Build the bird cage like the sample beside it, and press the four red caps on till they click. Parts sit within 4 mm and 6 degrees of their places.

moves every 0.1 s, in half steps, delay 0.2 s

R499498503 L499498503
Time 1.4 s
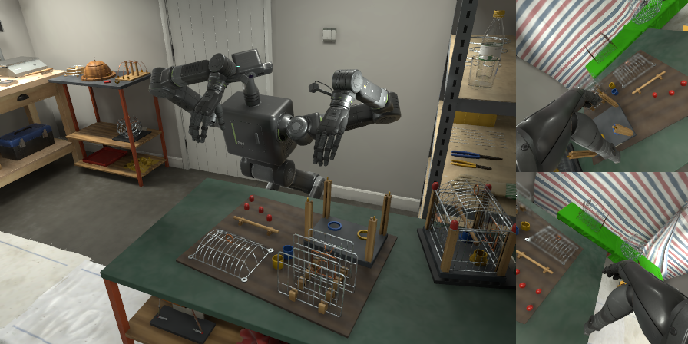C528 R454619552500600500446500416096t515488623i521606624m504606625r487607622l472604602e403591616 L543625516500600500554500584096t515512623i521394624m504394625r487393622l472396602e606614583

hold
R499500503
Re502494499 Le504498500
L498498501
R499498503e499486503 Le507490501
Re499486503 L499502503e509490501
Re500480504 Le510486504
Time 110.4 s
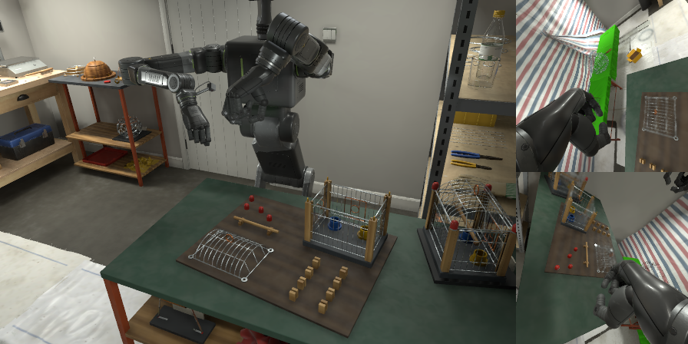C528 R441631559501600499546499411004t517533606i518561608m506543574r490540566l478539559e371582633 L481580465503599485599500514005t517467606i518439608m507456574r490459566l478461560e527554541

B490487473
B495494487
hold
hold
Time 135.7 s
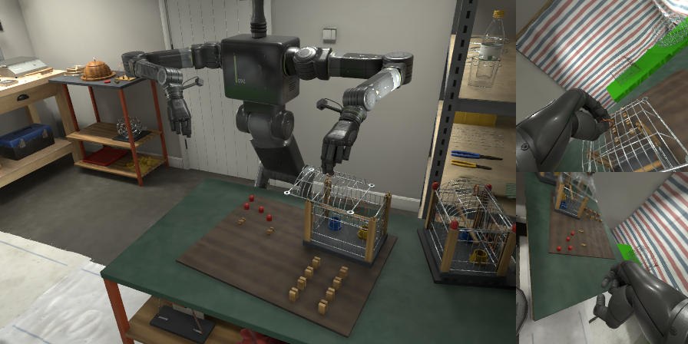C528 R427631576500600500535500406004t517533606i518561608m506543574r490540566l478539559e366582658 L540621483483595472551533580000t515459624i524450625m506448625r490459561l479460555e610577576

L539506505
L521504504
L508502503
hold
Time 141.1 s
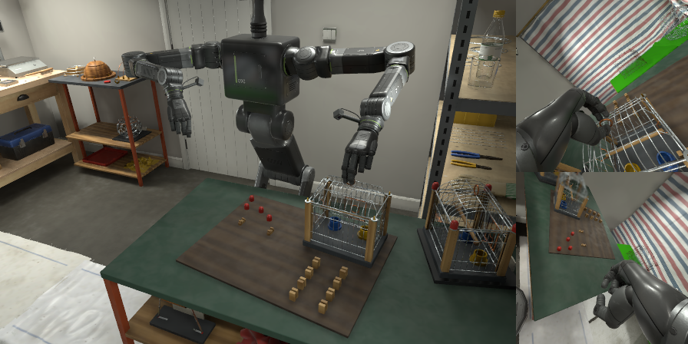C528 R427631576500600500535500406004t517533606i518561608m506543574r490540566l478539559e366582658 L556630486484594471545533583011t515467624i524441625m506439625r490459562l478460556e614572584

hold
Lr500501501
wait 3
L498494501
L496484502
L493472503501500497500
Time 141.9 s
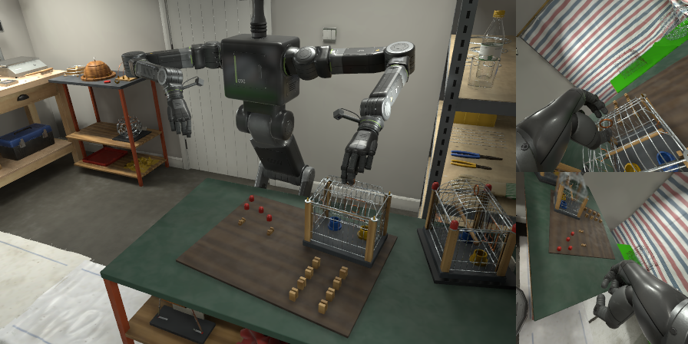C528 R427631576500600500535500406004t517533606i518561608m506543574r490540566l478539559e366582658 L556630486484594471545533583027t515474624i524432625m506432625r490460566l479461559e614572584

L479464513503500497500
L462466522505502496500
L435480536507502497500
L413500547510502494500
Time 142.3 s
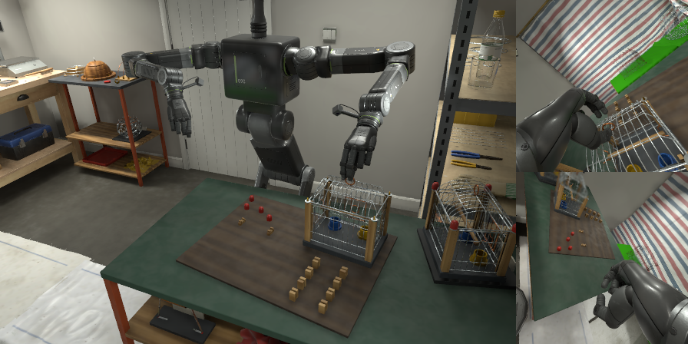C528 R427631576500600500535500406004t517533606i518561608m506543574r490540566l478539559e366582658 L554626487485595472546532583027t515474624i524432625m506432625r490460566l479461559e614571584

L399518553512504493500
L395526555514504492500
L395532555514504492500
L398532556514504492500
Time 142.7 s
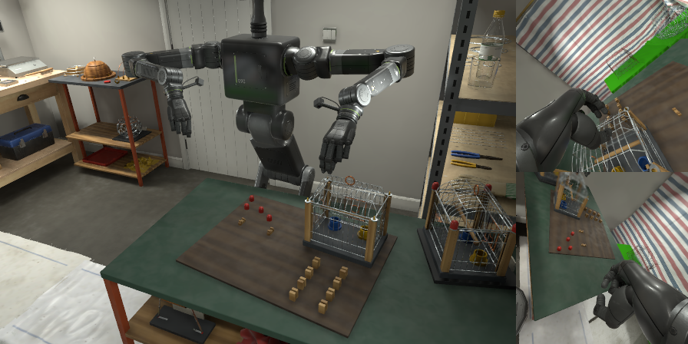C528 R427631576500600500535500406004t517533606i518561608m506543574r490540566l478539559e366582658 L540626495489597478548525584027t515474624i524432625m506432625r490460566l479461559e612574581

L398536556512504493500
L399540555512504493500e452546438
L405552553512504493500
L413562547510504494500
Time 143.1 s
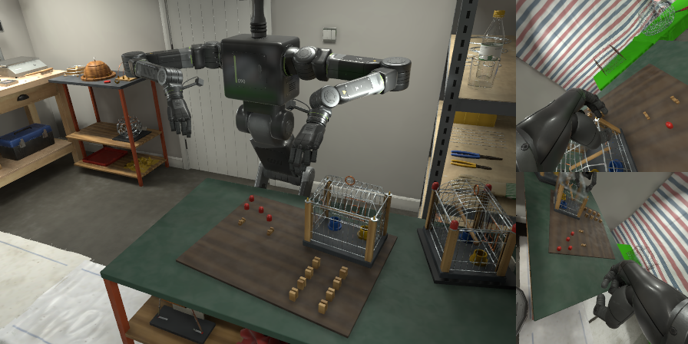C528 R427631576500600500535500406004t517533606i518561608m506543574r490540566l478539559e366582658 L521632506493599487551515585027t515474624i524432625m506432625r490460566l479461559e606582571

L428582541511502495500
L444594532507502497500
L464604522506500498500
L476608514
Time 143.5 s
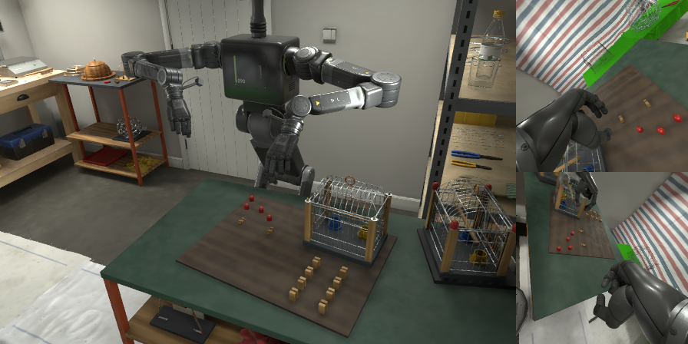C528 R427631576500600500535500406004t517533606i518561608m506543574r490540566l478539559e366582658 L505643514497600493553507584027t515474624i524432625m506432625r490460566l479461559e595592560

L490600506
L496588506
L500562504
L499538503
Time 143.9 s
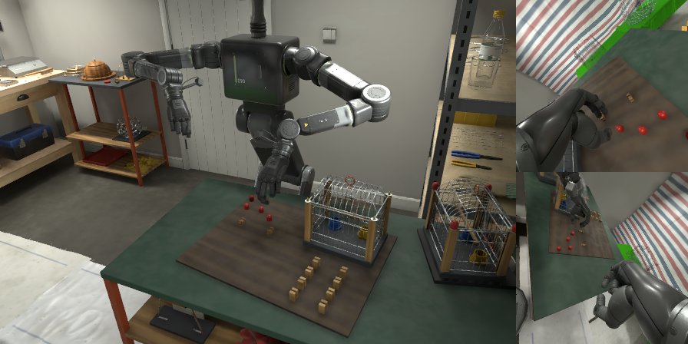C528 R427631576500600500535500406004t517533606i518561608m506543574r490540566l478539559e366582658 L498665518499600497554503584027t515474624i524432625m506432625r490460566l479461559e588601557

L501516502
hold
hold
hold
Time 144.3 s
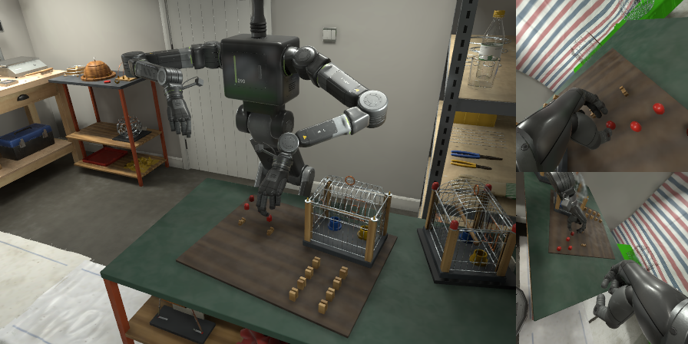C528 R427631576500600500535500406004t517533606i518561608m506543574r490540566l478539559e366582658 L498675518498600497554503584027t515474624i524432625m506432625r490460566l479461559e587606558

hold
hold
hold
L503498501
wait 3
L501508502500502500500e497496497
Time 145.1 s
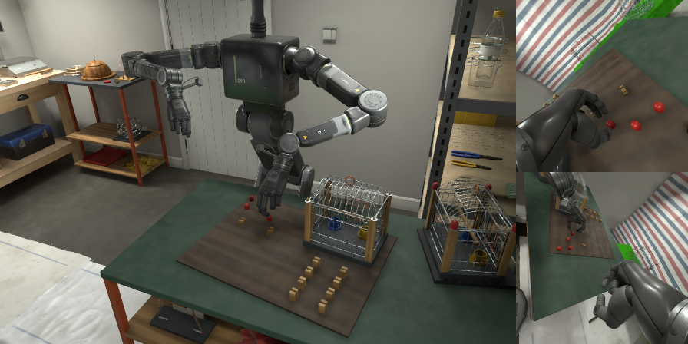C528 R427631576500600500535500406004t517533606i518561608m506543574r490540566l478539559e366582658 L499675518498600497554504584027t515474624i524432625m506432625r490460566l479461559e587605558

L503520501
L503528501
L501528502
L499518503
